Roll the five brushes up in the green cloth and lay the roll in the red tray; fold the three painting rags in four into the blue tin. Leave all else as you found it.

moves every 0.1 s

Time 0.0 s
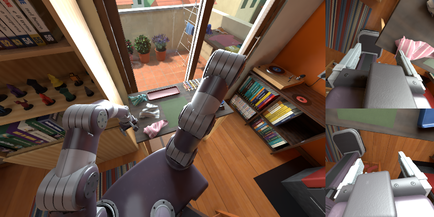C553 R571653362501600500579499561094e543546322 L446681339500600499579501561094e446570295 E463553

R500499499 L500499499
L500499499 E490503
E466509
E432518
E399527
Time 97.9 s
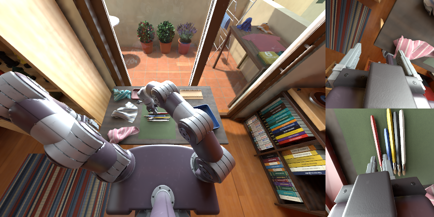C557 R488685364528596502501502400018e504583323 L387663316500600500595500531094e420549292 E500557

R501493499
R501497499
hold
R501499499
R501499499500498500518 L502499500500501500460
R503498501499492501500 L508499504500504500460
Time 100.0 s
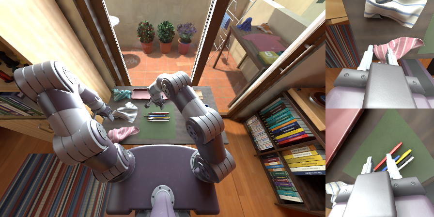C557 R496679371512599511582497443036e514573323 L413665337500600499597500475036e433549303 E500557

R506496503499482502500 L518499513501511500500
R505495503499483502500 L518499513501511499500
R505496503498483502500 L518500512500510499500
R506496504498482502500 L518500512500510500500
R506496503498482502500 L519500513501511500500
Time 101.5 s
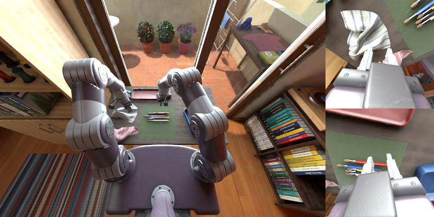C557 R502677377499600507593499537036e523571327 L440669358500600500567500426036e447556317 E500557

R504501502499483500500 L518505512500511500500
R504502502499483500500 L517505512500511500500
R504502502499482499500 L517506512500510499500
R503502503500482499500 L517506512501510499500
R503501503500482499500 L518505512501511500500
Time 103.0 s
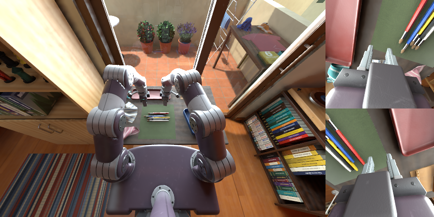C557 R507681382499600501521499598036e526578332 L467680379500600499514499401036e462571331 E500557

R503501502499484499500 L516504511501510500500
R503500502500486500500 L514504509501509500500
R502500500500490500500 L510503506501506500500
R501500500500494500500 L505501504501503500500
L502500501
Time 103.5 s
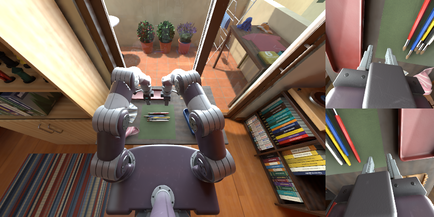C557 R508682383500600500500500600036e526579333 L473682383500600500501500400036e465576333 E500557

hold
hold
R501499499
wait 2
L500498499
L500498498
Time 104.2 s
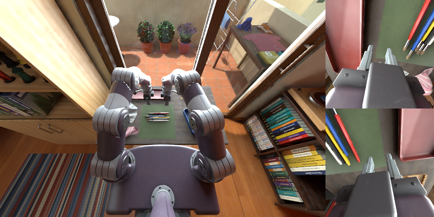C557 R509682383500600500499500600036e526579333 L473682383500600500501500400036e465576333 E500557

hold
hold
hold
R500505497 L500505497
R500511495 L500511494
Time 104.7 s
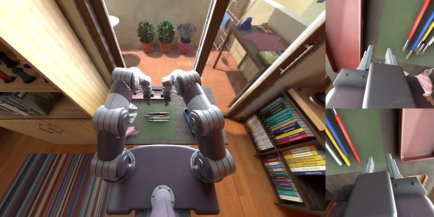C557 R509683383500600500499500600036e526580333 L473683383500600500501500400036e465576333 E500557

R500514494 L500514492
R500513495 L500513493
R501513495 L500513493
R501512496 L501511494
R500509496 L501509495
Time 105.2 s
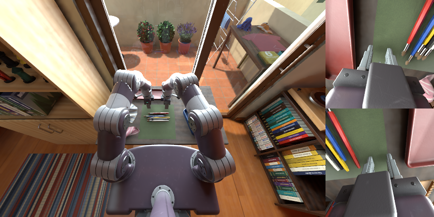C557 R509690381500600499499501600036e525584334 L473690379500600500501500400036e466579334 E500557

R500506498 L500506497
R500504498 L500504498
R500503499 L500503499
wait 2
L500499500
hold
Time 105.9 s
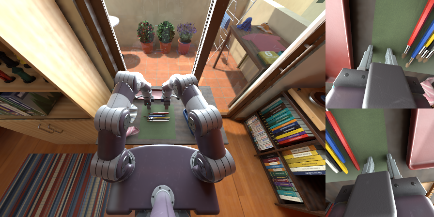C557 R509692381500600500499500600036e525585335 L473692379500600500501500400036e466581335 E500557

hold
R500502498 L500500499
R500503498 L500501499
hold
R501504498 L500501500
hold
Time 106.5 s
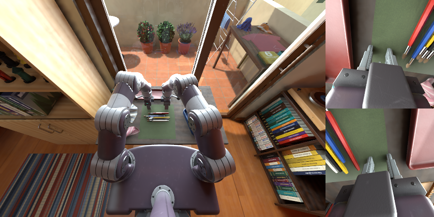C557 R509692381500600501499499600036e525585335 L473693380500600500501500400036e466581336 E500557

hold
R500504498499500500497 L500501499500501500497
L500501499500501500508
L500501499500500500497
R501504498499500500497
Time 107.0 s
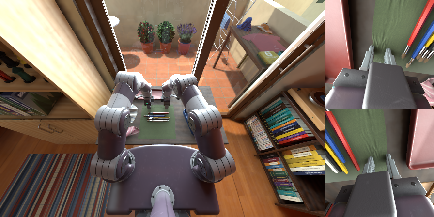C557 R508692381500600501499499600030e525585335 L473693380500600500501500400030e466582336 E500557

L500501499500500500497
R501504498499500500497
L500501500500500500497
R501504497499500500497
L500501499500500500497
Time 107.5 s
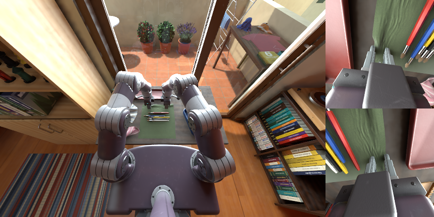C557 R509692381500600501499499600025e525585335 L473693380500600500501500400022e466582336 E500557

R501504497499500500497
L500501499500500500497
R501504497499500500497
L500501499500500500497
R501504497499500500497
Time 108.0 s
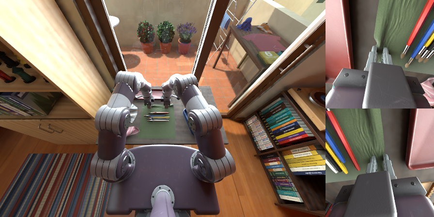C557 R509692381500600501499499600018e525585335 L473693380500600500501500400016e466582336 E500557

L500501499500500500497
R501504497499500499497
L500501499500500500497
R501504497499500500497
L500501498500500500497
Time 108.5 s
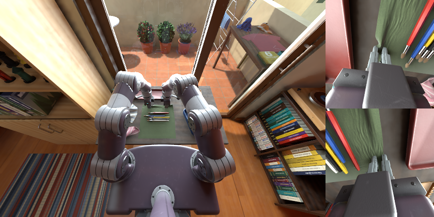C557 R508692381500600501499499600014e525585335 L473693380500600500501500400010e466582336 E500557

R501504497499500500497
hold
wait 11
R501504497499500500496 L500501499500500500497
hold
R501504497499500500497
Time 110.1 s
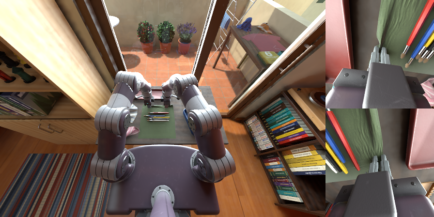C557 R508692381500600501499499600008e525585335 L473693380500600501501501400007e466582336 E500557

L500501499499500500497
hold
L500501499500500500497
R501504497499500500497
R501504497499500500504
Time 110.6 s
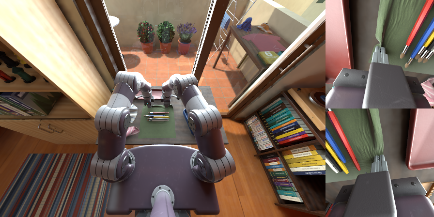C557 R508692381499600501499499600002e525585335 L473693380500600500501500400002e466582336 E500557

R501504497499500499497 L500501499500500500504
hold
hold
R501500497499500500504 L500498498
R501497496 L500494498
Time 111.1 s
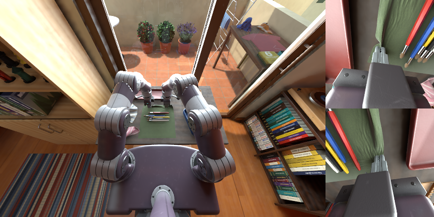C557 R508692381500600500499500600002e525585335 L473692379501600500501500400002e466581335 E500557

R500493496 L500491497
R500489496 L501489497
R500488496 L501489496
R500489495 L500488495
R500488495 L500488495
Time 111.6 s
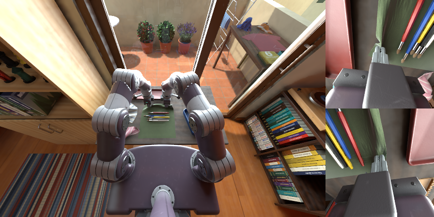C557 R508687379500600500499500600002e525581333 L473687378501600500501500400002e466577333 E500557

R500488495 L500489495
R500492496 L500492496
hold
hold
hold
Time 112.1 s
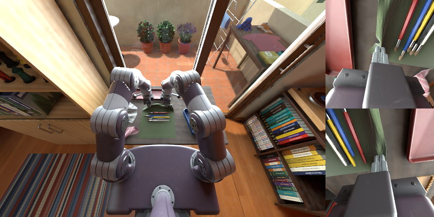C557 R508684378500600499499501600002e525578332 L473685377501600500501500400002e466574332 E500557

hold
hold
R500499500
hold
hold
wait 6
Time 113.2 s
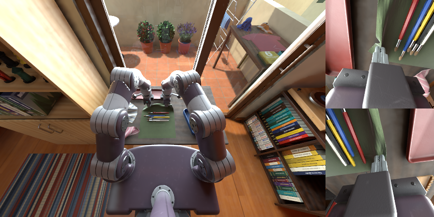C557 R508684378500600500499500600002e525578332 L473685377501600500501500400002e466574332 E500557

R500496495502500500500 L501496495502500501500
R500494490505500500500 L501493491505500501500
R500492488506500500500 L500492489506500500500
R501492488506500500500 L500492488505500500500
R501492489505500500500 L500493489505500500500
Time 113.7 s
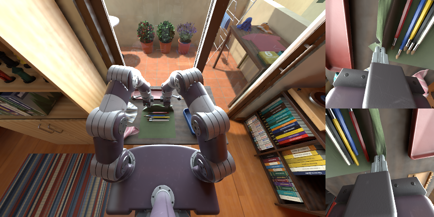C557 R508682374500600507499493600002e525572328 L473682373500600507501507400002e466569328 E500557

R501494489505500500500 L500494489505500500500
R500495489505500500500 L500495489505500500500
R500496488505500500500 L500496488505500500500
R501497487505500499500 L499497488506500501500
R501498487506500500500 L500497488506500500500
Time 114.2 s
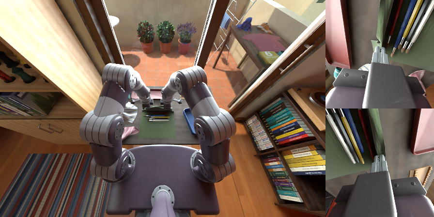C557 R508680369500599517499483599002e525567322 L473680368499598517501517402002e466564322 E500557

R500498487506500500500 L501497488506500500500
R500499488505500500500e498494492 L501498487505500500500
R500500488505500500500e498497491 L501500487505500500500e501497492
R500501487505500500500e499499495 L501502487504500500500e501498492
R500501487505500500500 L501502487504500500500
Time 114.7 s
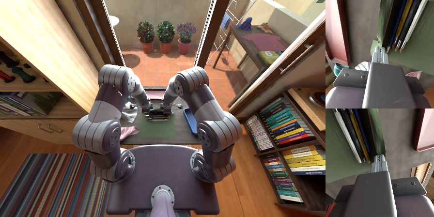C557 R508679363500597526499474596002e524563317 L473679362500596527500527404002e467561316 E500557

R500502487505500500500 L500502487505500500500
R500502487505500500500 L500502486505500500500
R501503487505500500500 L500503486505500500500
R501503488504500500500e504506488 L500504488504500500500e496511477
R501503489504500500500 L500504489504500500500
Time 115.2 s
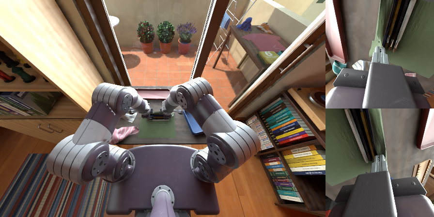C557 R508681357499594534499466594002e525566308 L473681356500594535500535406002e464567302 E500557

R501504490504501500500 L500504489504500500500
R501503489504501500500e503506490 L500504488504500500500e496510479
R500503488504500500500e499499497 L499503488504499501500e499505488
R500503490504500500500 L500503490503500500500e500501494
R500502494 L501502494e500500498
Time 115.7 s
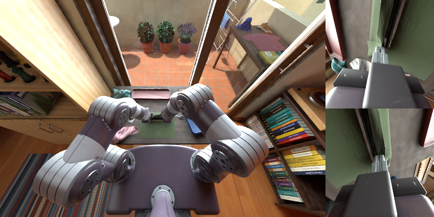C557 R508683352500591541499459591002e525568302 L473683351499591542500542409002e463570293 E500557

R501500497501500500500
R500499499
R500500500
hold
hold
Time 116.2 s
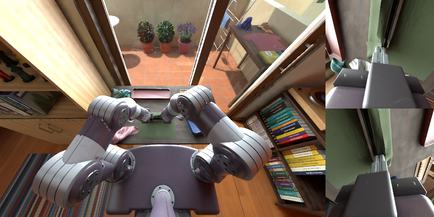C557 R508682351500591542499458591002e526568301 L473683350500591542500542409002e463570293 E500557

R500500496501500500500 L500501496501499500500e501499501
R500502493 L500502492502499500500e502499500
R501503491502500500500 L500502491502500500500e502498500
R501502491502500500500 L500502491502500500500e501499500
R501502491502500500500e502502495 L500503491e502501499
